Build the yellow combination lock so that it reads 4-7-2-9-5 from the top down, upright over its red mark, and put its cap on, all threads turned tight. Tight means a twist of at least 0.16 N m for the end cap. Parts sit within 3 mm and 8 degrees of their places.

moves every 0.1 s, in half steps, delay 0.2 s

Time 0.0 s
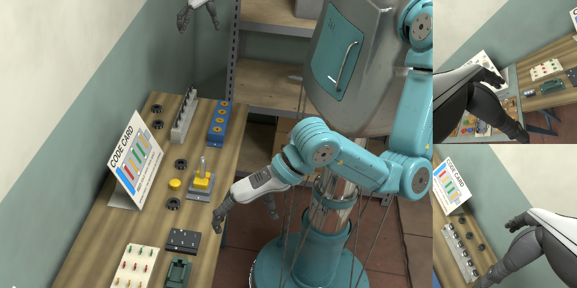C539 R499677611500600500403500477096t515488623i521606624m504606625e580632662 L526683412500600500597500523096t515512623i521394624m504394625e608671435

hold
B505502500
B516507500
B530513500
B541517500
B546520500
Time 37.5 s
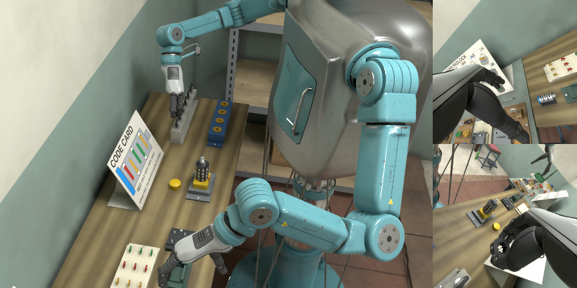C539 R485719554499600501511501401033t515522624i522569625m504570625e532669626 L501704394500600500597500523096t515512623i521394624m504394625e589686407

R552506400500476500500
R552512402500476500500
R549518407500476500500
R545522414498476500500
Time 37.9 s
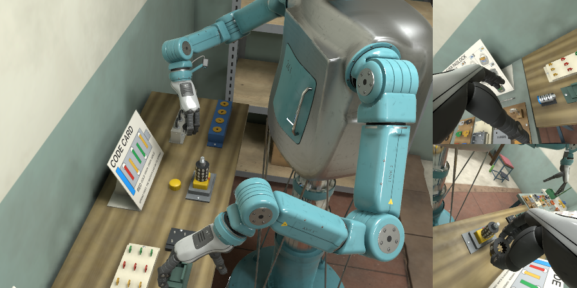C539 R497719530500600500531501405033t515522624i522569625m504570625e525679611 L501704394500600500597500523096t515512623i521394624m504394625e589686407

R533526437498480498500
R520524463500484498500
R509514484500492500500
hold
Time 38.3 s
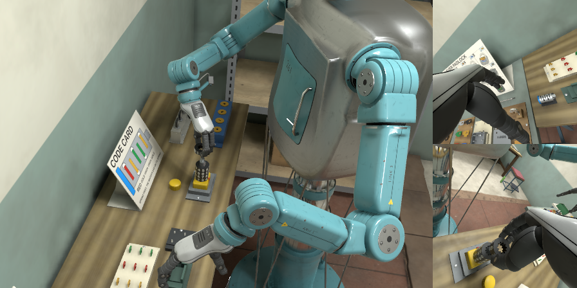C539 R504724516500600500544500410033t515522624i522569625m504570625e522683600 L501704394500600500597500523096t515512623i521394624m504394625e589686407

R500500500
hold
R500502500
R500508502
R500516502
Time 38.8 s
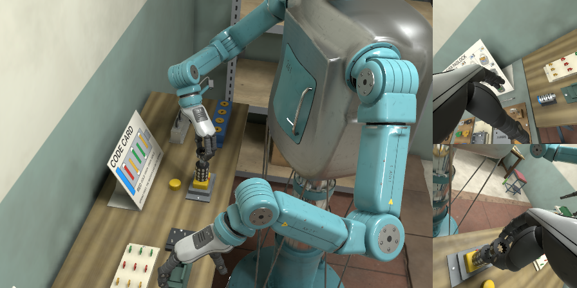C539 R505725515500600500546500411033t515522624i522569625m504570625e522684598 L501704394500600500597500523096t515512623i521394624m504394625e589686407

R500522502
R500526500
R500528500
R500526500
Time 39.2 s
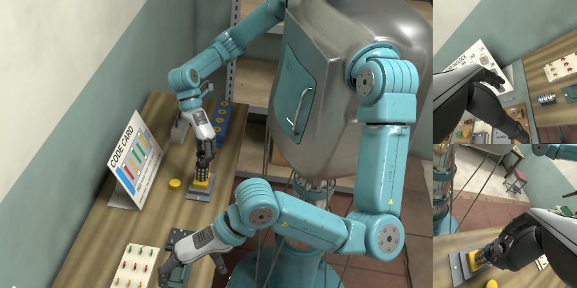C539 R505729515500600500546500411033t515522624i522569625m504570625e523685598 L501704394500600500597500523096t515512623i521394624m504394625e589686407

R500520500
R500514500
hold
hold
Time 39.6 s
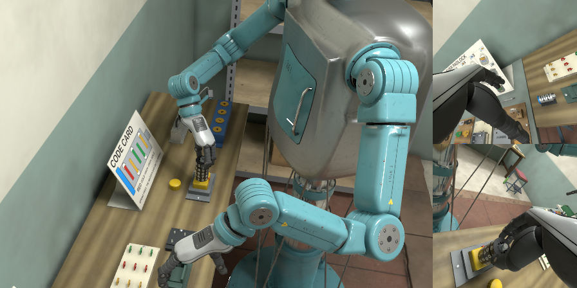C539 R505734515500600500546500411033t515522624i522569625m504570625e524686598 L501704394500600500597500523096t515512623i521394624m504394625e589686407

hold
Rt501508499i499494499m500497499
R500498500t500499500i500499500m500499500
Ri500501500m500501500
R500496500t500499500i500502500m500502500
R500490500t500499500i500502500m500503500
